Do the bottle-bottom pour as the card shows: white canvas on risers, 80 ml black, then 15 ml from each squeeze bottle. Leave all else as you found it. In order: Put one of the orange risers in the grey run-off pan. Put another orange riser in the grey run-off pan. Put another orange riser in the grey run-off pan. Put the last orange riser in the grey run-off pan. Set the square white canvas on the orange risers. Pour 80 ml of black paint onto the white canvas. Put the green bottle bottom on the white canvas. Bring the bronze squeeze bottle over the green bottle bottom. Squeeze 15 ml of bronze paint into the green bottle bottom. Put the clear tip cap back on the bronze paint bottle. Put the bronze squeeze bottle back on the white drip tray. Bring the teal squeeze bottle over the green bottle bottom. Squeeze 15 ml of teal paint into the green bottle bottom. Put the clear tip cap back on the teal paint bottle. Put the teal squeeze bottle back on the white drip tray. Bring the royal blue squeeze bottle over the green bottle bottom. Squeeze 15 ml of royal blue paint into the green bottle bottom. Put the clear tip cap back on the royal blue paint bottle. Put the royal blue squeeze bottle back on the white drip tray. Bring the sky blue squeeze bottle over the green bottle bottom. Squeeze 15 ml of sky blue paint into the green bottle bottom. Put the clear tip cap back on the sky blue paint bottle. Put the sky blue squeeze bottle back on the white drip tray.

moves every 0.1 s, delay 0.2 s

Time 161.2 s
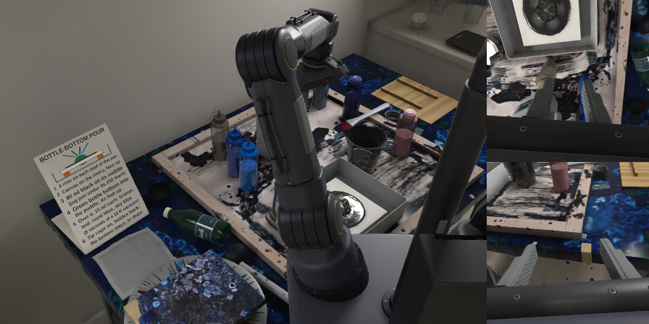C540 R717739527426541553559500581078e704673461 L543680512500600500413500451035e509605443

B500499501
B501495506
B502489514
B503483523
B504478530
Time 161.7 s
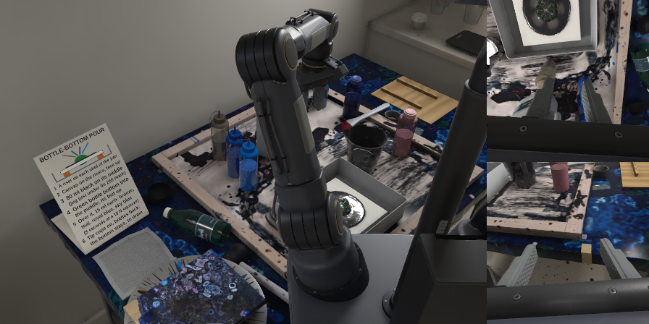C540 R717739530425541552557500582078e705673464 L542680511500600500414500449035e510605442

B506473537
B507467544
B508463550
B509459555
B510454562
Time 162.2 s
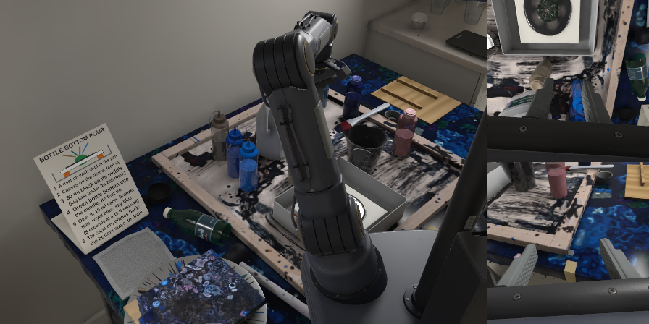C540 R713739549419541542546500589078e710673485 L542680508500600500421500439035e521605434

B511451566
B512448570
B513444576
B513443577
R499498499 B514440581
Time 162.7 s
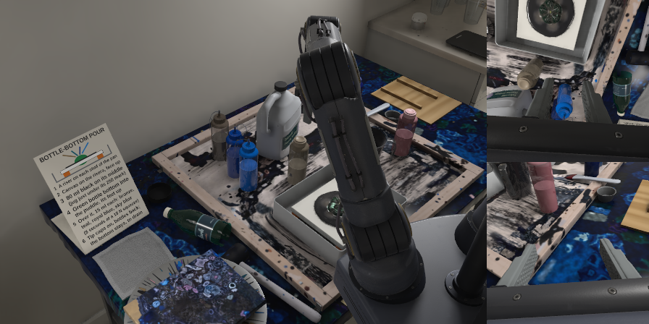C540 R697739587410541518520500598078e711673522 L544680502500600500441500419035e541605425

B515440581
B515439583
B515439583
B515439584
B515440582
